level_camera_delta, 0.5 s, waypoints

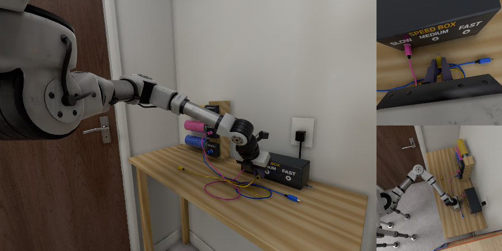R 256 298 597, 43 82 37, 67 -2 -74, 12. Base. Camera 345, -1 16 99, 100 4 0

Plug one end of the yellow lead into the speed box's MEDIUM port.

R507502505500500500488
